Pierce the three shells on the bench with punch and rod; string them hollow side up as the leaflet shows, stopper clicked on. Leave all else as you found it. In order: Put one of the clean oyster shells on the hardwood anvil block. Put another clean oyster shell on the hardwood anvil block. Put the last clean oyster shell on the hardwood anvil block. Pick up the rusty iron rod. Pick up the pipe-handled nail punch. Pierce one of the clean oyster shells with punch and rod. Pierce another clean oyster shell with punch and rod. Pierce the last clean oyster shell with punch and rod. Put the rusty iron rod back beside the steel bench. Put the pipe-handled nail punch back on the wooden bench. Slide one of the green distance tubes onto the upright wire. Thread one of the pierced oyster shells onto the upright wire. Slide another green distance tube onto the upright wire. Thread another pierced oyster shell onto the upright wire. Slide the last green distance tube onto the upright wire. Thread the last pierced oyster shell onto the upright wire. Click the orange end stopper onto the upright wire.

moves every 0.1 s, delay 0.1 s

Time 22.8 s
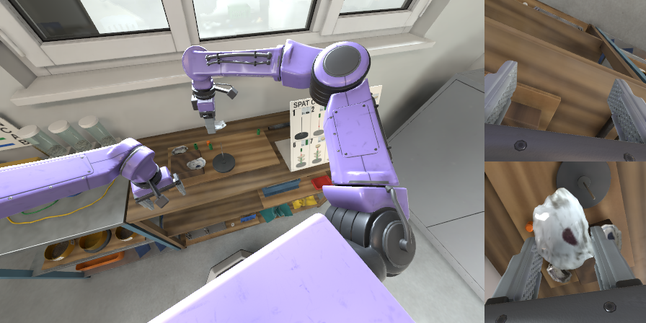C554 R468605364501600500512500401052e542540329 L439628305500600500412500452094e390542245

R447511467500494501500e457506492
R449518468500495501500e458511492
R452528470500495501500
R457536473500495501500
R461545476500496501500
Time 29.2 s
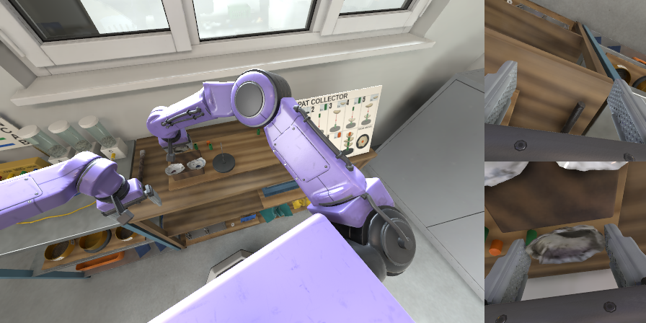C554 R437635363491594533403500474077e509542316 L422628296500600500412500452094e381543229

R503515498
R501508500500501500511
hold
R500499499500500500500
hold
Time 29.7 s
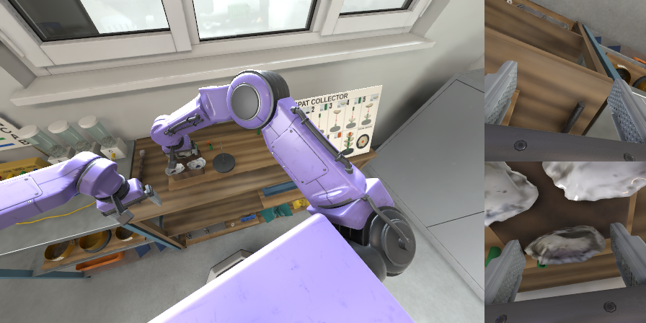C554 R438639362492594533403500478088e508543315 L422628296500600500412500452094e381543229

hold
hold
R504485503500503499500
R512470507501506499500e512484499
R528459518502515499500
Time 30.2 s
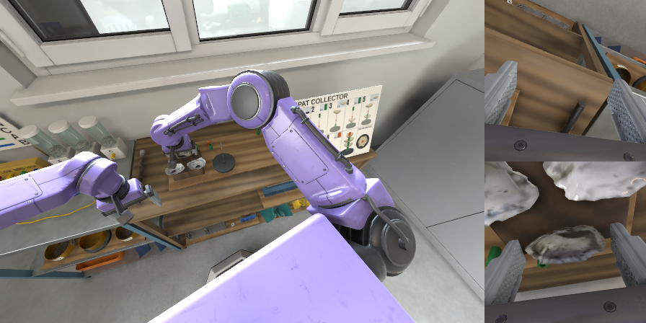C554 R439637362493594533402500479088e510541315 L422628296500600500412500452094e381543228

R545460528503523498500
R557466535504530497500
R561473537505533497461e515482497
R563482537505534497500
R563488538505534497500
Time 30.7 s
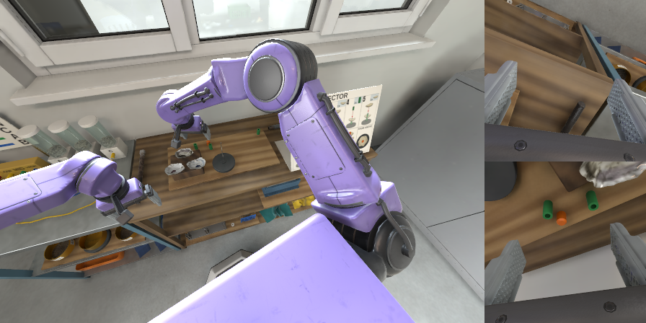C554 R460621375510592538402503518071e518531313 L422628296500600500412500452094e381543229

R564494537505534496500
R563498537505534496500e504507509
R563502536505534496500e505512514
R563507536505534497500e505518518
R563512535505534497500e504524520
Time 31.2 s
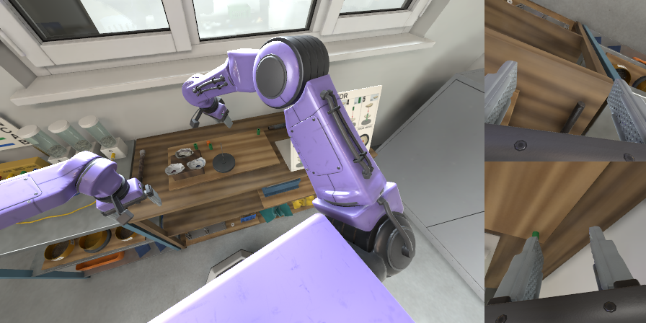C554 R489619392534588533425504566049e520534318 L422628296500600500412500452094e381543229

R561519534505533497500e504532523
R560526533505532497500e505540526
R555530531505530497500e506546525
R538522521504521497500e506536518
R518511510e504519509
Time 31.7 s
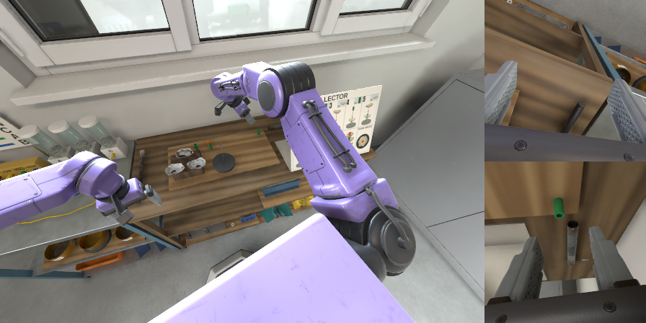C554 R514628405550585518463501593049e522548327 L422628296500600500412500452094e381543229

Re500504501
hold
hold
hold
L499500503501501500500
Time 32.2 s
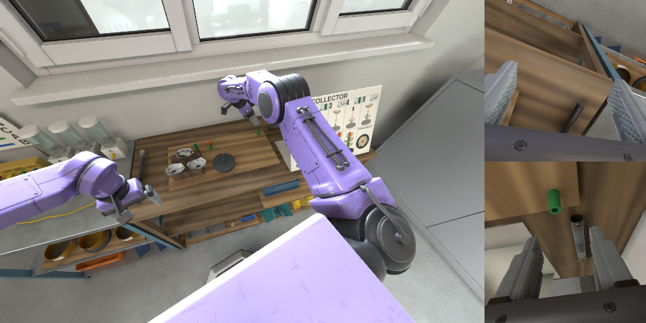C554 R519631407553584516471500596049e523552329 L422628296500600500412500452094e381543229

L496499510504502502500
L491498521509504503500
L487495534515507505500
L484491546521511507500
L482485557525514510500e503497504
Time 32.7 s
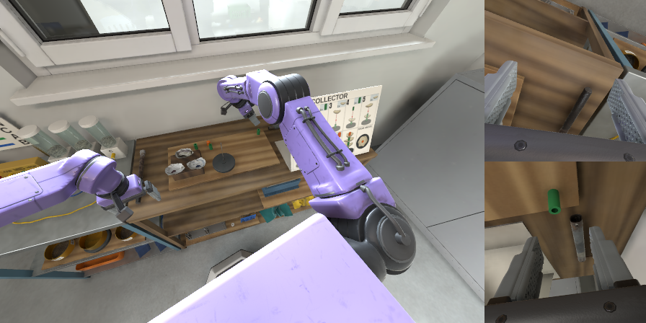C554 R518631407553584516471500596049e523552329 L418627304496599513409502458094e381543229

L481478566529518513500e503496504
L482468572533522515500e504496505
L487458576536527517500e503497503
L494448575537531519500e503497504
L504441570537535522500e503498505
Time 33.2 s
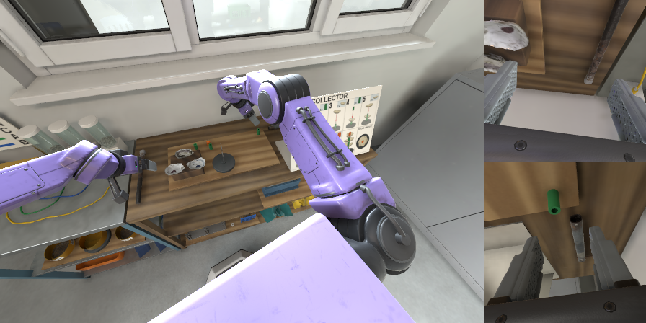C554 R518631407553584516471500596049e523552329 L411614336490580559401495490094e383541232

L514437562536539525500e503498505
R501500500 L525438550534543528500e503499506
L535444537531546532500e503499506
L541456521527549535500e503500506
L543472507521550538500
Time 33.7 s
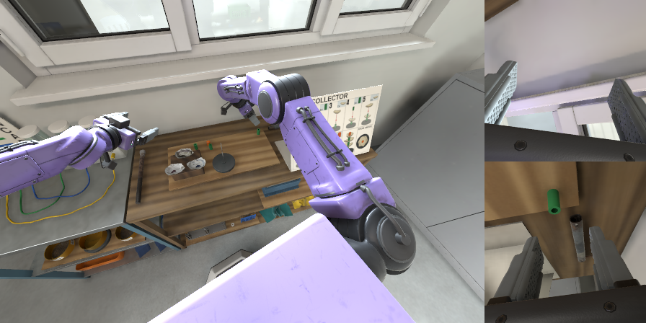C554 R519631407553584516471500596049e523552329 L420588360517539591422448536094e386540235

L540490494515549540500
L531507484510548542500e502502507
L519522477505546544500e502502507
L502533472500543545500e503501507
L485540470496538546500e504499507
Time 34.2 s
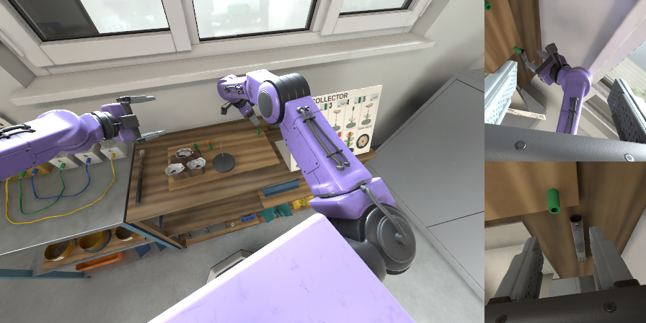C554 R519631407553584516471500596049e523552329 L435587355554547570507415552094e387539238

L469541470493533545500e505498507
L457538472490529544500e505498507
L448532474488524542500e505498507
L444525477488520539500e505498507
L443517480488515535500e505498506
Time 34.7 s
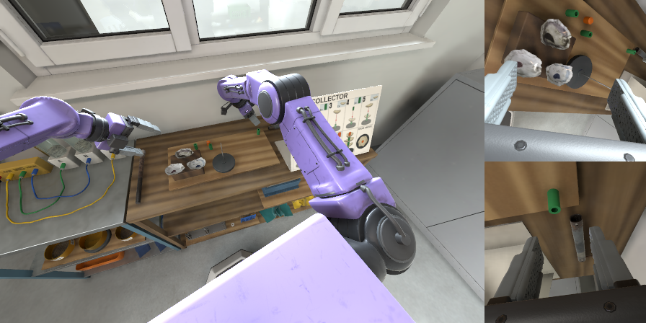C554 R519631407553584516471500596049e523552329 L418604343534586538578452539094e389539240

L447510483489512531500e504499505
L453504486490509526500e504499504
L462501489492506521500e503499504
L473499492494504515500e503499503
L485498495496502509500e502499502
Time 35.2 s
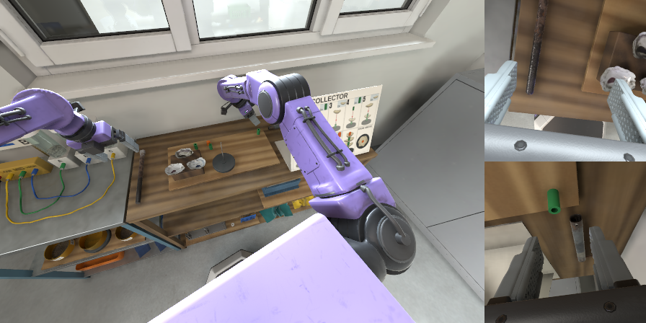C554 R519631407553584516471500596049e523552329 L397607336500598522596494528094e390538242

L493499498
hold
hold
hold
R516502507 L496512511500500500487
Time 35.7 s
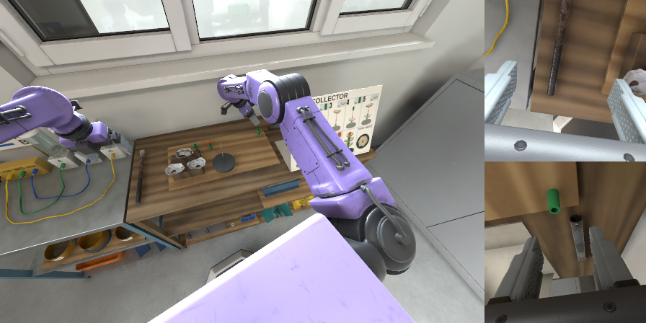C554 R519631407553584516471500596049e523552329 L394607336495598520596500527094e390538242

R532505514 L491524522500500500474
R545507520500500501500 L488534531
R547509521 L488535534500500500487
R547507520 L487535534
R546506519 L486534533500500501487
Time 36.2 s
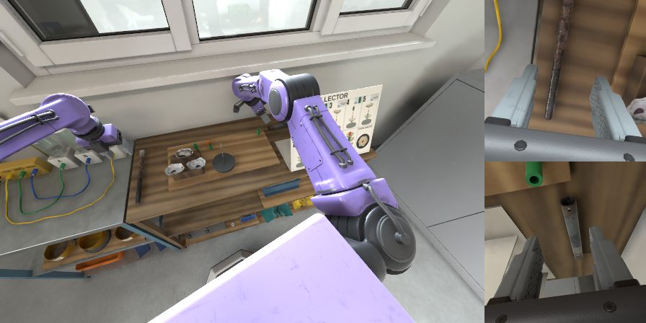C554 R534633414552584516471500596049e529553331 L390618346495598519596500527055e393546252

R545506520 L486534533
R544506519 L487532531
R531505513 L492522522
hold
R502499501 L499501502501500500500
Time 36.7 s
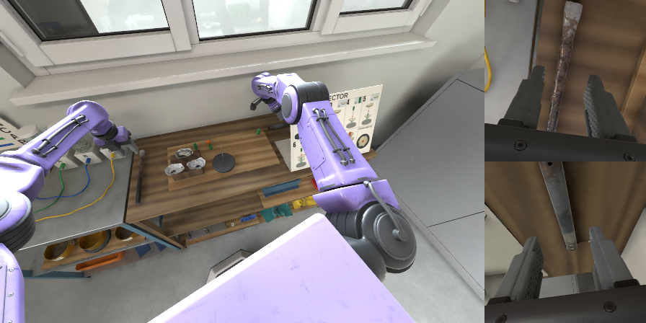C554 R552636421552584515471500596049e538560335 L385632359494598518596500527042e404565267

hold
hold
R499515500 L500518502
R499529499 L499535502
R499538498 L499548501
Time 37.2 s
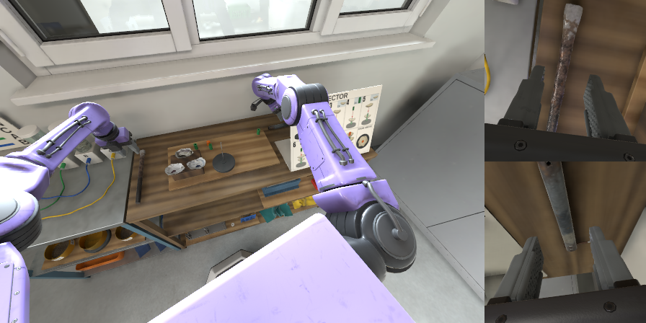C554 R552638422552584516471500596049e538561336 L385635360495598519596500527042e404566268

R499535499 L498547502
R499529499500501500500 L500540501
R499523500 L500531500
R500514500500500500500 L500518500
R500506500
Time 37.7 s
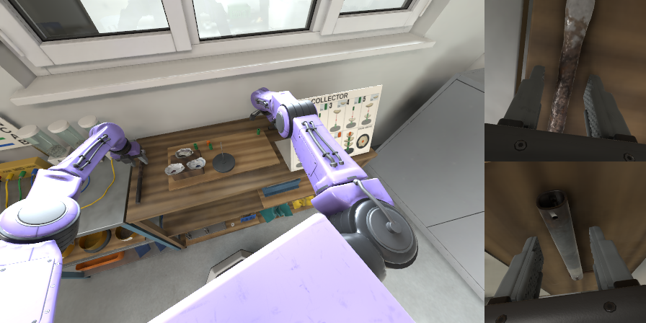C554 R552653421552584515472500596049e537574337 L384654360495598518596500527042e410580271

L500501500
hold
hold
R500500500500500500475 L500500500500500500460
L500500500500500500460
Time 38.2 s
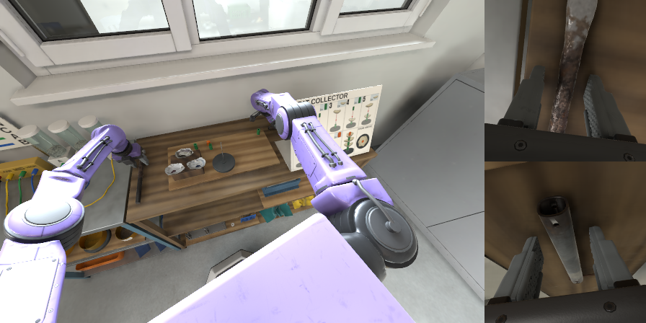C554 R552653421552584515472500596032e537574337 L385654360495598519596500527028e410580271

L500500500500500500472
hold
R500500500500500500476
hold
hold
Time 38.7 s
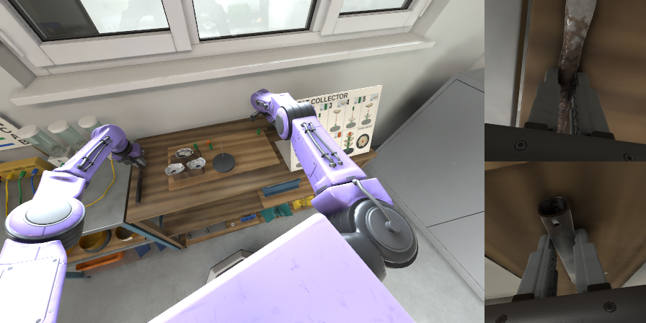C554 R552653421552584515472500596022e537574337 L384654360495598519596500527017e410580271

hold
R498485499 L501487499
R494471497e502471500 L501474497
R481462492e494461495 L503461488
R468464484e488464493 L506456476e466452474
R459468480 L508457468e465450467
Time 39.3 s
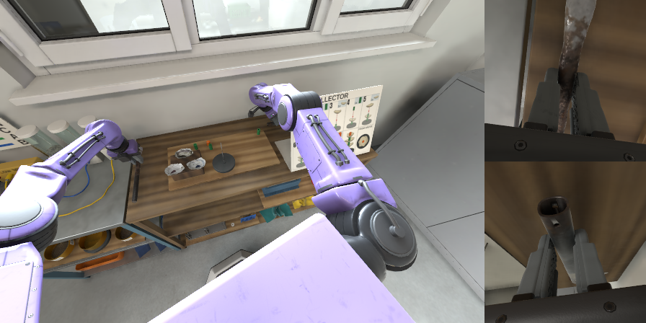C554 R546643419552584515471500596022e535563335 L385644356494598519596501527017e401567266

R456471480 L509461468
R456473480 L507474477
R456473480
R456473480 L501495497
R457475481
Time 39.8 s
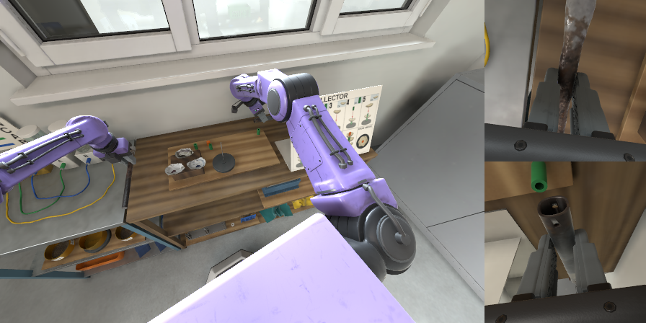C554 R526630410552584516471500596022e527551330 L388635348494598519596500527017e394556257

R471482486
R486490493
L501497499499500500500
hold
hold
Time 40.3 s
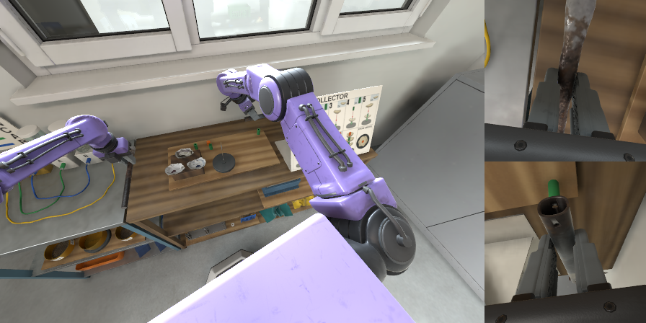C554 R518626407552584515472500596022e523549328 L388634348494598518596500527017e394556257

R498490486501495494500 L506494491494495497500
R496480472501489488500e490466478 L512489483489491494500
R495472461501485484500 L517484477485488492500
R496470459500485484500 L517483476484487492500
R496472460500486484500 L518483477484487492500
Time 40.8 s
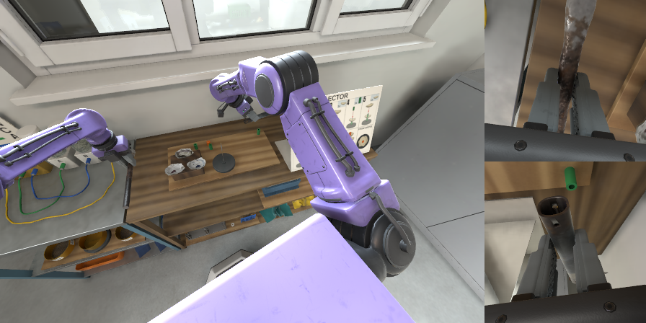C554 R517620398560576524459504591022e520540321 L392631342500600505593498538017e396555258

R496473462500486483500 L518484478484487493500
R495476464500485483500 L518484478484488493500
R495477465500485483500e491479468 L518483477484487492500
R494480467500485483500e499482477 L518483477484487492500
R493483469500486484500e505485484 L517483478484487492500
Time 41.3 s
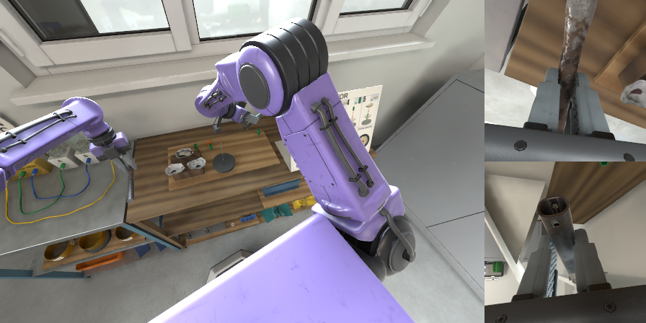C554 R514608380571558541440518578022e514525303 L401624331515597480581500559017e399552261

R491485471500485484500e504488487 L518483479484488492500
R490487473500485484500e502490488 L518483479484487492500
R489488474501485483500e500493490 L518482479484487492500
R489490475501486484500e499495491 L518482480484487492500
R489492476501486484500e499497493 L518482482484488492500
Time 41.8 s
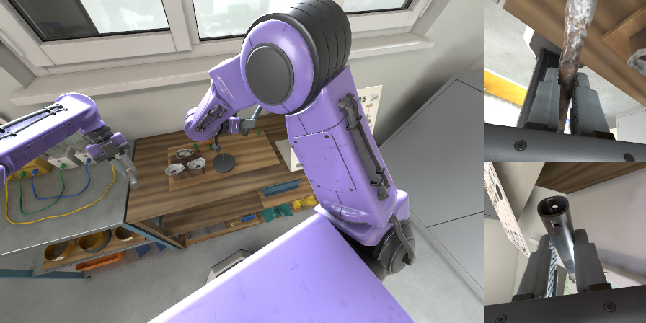C554 R509602368571540558430535562022e515520298 L409617322532587462568507573017e401552261

R489492477500485484500e499497493 L517483484484487492500
R488493478500485484500e496498492 L517483485484487491500
R487494478500485484500e495499492 L516482485484487491500
R486496478501486484500e495501496 L516482486484487491500
R486496479501485484500e496502499 L516482487484487492500
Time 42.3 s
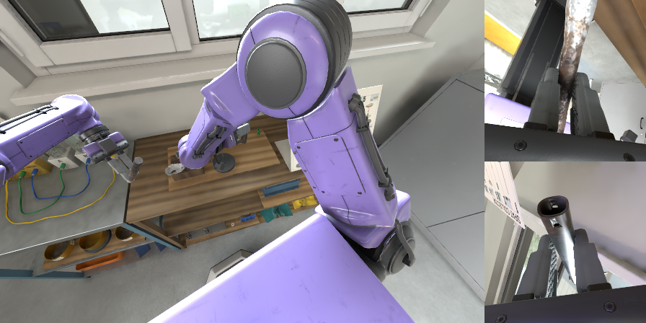C554 R503599358563523574428553545022e513519294 L416610315551571451553519582017e400552261

R486497480501485484500e496503501 L516482489484487492500
R486498480501485485500e494503498 L516481491484487492500
R486499480501486485500e494504498 L515481492484487491500
R485499481501486484500e494505501 L515482493484487491500
R484500481500485484500e496506505 L514482494484487491500
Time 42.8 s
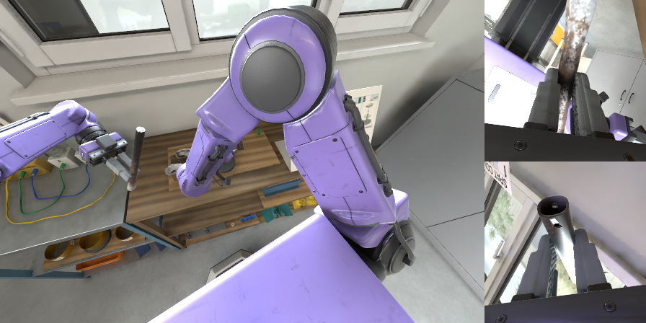C554 R496599349547509588434570529022e511521294 L423602311569551448539535585017e399552260

R484501482500485484500e496507507 L514482495484487492500
R485503482501485485500e495509508 L514481497485488491500
R484503484501485485500e494510508 L514481498485488491500
R483505484501485485500e493510506 L513481499485487491500
R482506485501485484500e493511506 L512482500485487492500
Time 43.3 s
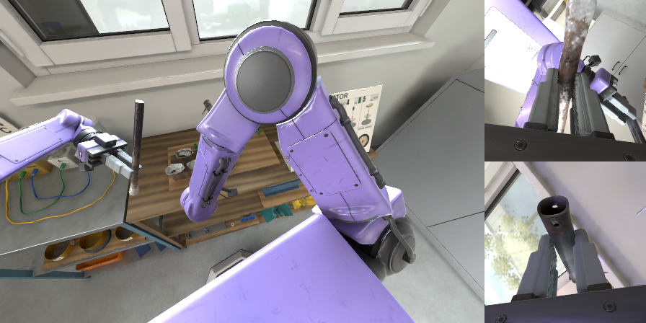C554 R488600341526500597449585514022e509525298 L429594310584529454527552581017e395552257

R482508486501485484500e491512505 L512482500485487492500
R482510487501485484500e491512505 L512482501485487492500
R481512489501485485500 L511482502485487492500
R480514490501485485500 L511482502486488492500
R480516492500485485500 L510481503486487492500
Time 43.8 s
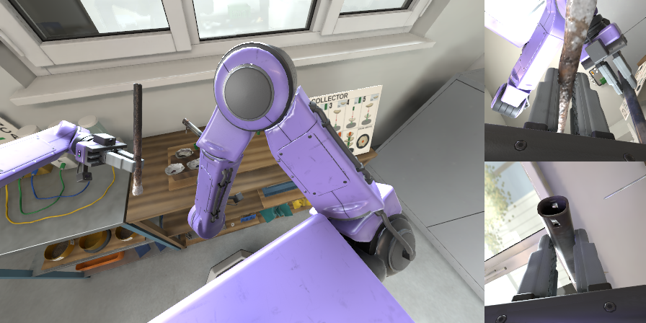C554 R479605336501495600469595505022e505530300 L434586311594508468518569570017e391550251

R480519493500485485500 L511482503486487492500
R480521495500485485500e497521519 L510483503485487492500
R480522496501485485500e499524521 L511483503485488492500
R481525496501486486500e500526522 L510483503485487492500
R483528496501488487500e499528520 L510484503487488493500
